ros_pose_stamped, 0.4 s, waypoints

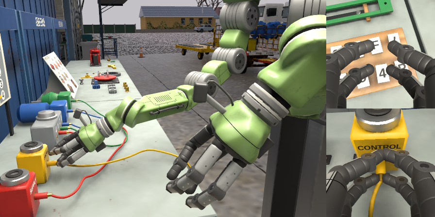R 745 35 65, 87 -1 -48, -1 -100 -1, 0, tips 18 0 146, 18 8 148, -18 9 146, -18 -9 145. L 490 480 201, 62 -16 -76, -25 -97 0, 16, tips 18 16 147, 18 -16 147, -18 -16 147, -18 16 146. Base. Camera 596 829 427, -20 -94 -28, -98 21 -1
right_pose: {position: {x: 0.7448, y: 0.0354, z: 0.0646}, orientation: {x: -0.861, y: 0.007, z: -0.508, w: 0.001}}
right_gripper: {position: 0.0000}
right_thumb: {thumb_x: 0.0184, thumb_y: -0.0004, thumb_z: 0.1455}
right_index: {index_x: 0.0184, index_y: 0.0076, index_z: 0.1477}
right_middle: {middle_x: -0.0184, middle_y: 0.0092, middle_z: 0.1456}
right_ring: {ring_x: -0.0184, ring_y: -0.0094, ring_z: 0.1454}
left_pose: {position: {x: 0.4904, y: 0.4796, z: 0.2013}, orientation: {x: 0.932, y: -0.117, z: 0.341, w: 0.044}}
left_gripper: {position: 0.0162}
left_thumb: {thumb_x: 0.0184, thumb_y: 0.0160, thumb_z: 0.1465}
left_index: {index_x: 0.0184, index_y: -0.0162, index_z: 0.1466}
left_middle: {middle_x: -0.0184, middle_y: -0.0162, middle_z: 0.1465}
left_ring: {ring_x: -0.0184, ring_y: 0.0158, ring_z: 0.1464}
base: {forward: 0.0000, left: 0.0000, turn_left: 0.000}

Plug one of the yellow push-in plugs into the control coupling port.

right_pose: {position: {x: 0.7453, y: 0.0343, z: 0.0647}, orientation: {x: -0.857, y: 0.009, z: -0.515, w: 0.002}}
right_thumb: {thumb_x: 0.0184, thumb_y: 0.0403, thumb_z: 0.1077}
right_index: {index_x: 0.0184, index_y: -0.0483, index_z: 0.0859}
right_middle: {middle_x: -0.0184, middle_y: -0.0439, middle_z: 0.0910}
right_ring: {ring_x: -0.0184, ring_y: 0.0434, ring_z: 0.0919}
left_pose: {position: {x: 0.4950, y: 0.4796, z: 0.1990}, orientation: {x: 0.932, y: -0.117, z: 0.339, w: 0.044}}
left_gripper: {position: 0.0165}
left_thumb: {thumb_x: 0.0184, thumb_y: 0.0158, thumb_z: 0.1467}
left_index: {index_x: 0.0184, index_y: -0.0165, index_z: 0.1468}
left_middle: {middle_x: -0.0184, middle_y: -0.0161, middle_z: 0.1463}
left_ring: {ring_x: -0.0184, ring_y: 0.0157, ring_z: 0.1464}
base: {forward: 0.0008, left: 0.0001, turn_left: 0.000}
